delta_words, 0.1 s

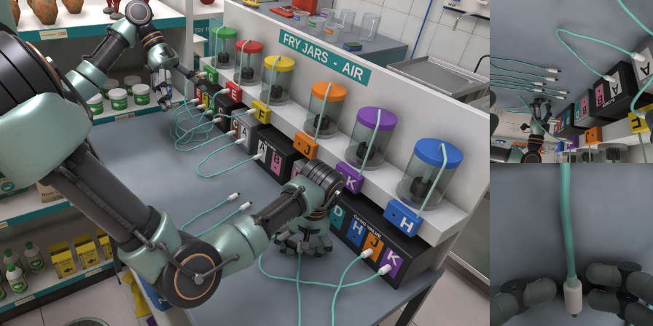R 179 665 566, 0 100 8, -98 -2 19, 23, tips 0 -20 130, 12 20 131, -12 20 131. L -131 447 907, 55 75 -37, 56 0 83, 126, tips 0 75 146, 12 -74 146, -12 -74 147. Base. Camera 1516, 4 59 81, 100 -7 0

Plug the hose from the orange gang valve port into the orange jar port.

R right 1 up 1 away 1 tipnear 3 tipleft 1 open 1t500500500i500501500m500501500 L right 0 close 1t500500500i500499500m500500500 B500500500
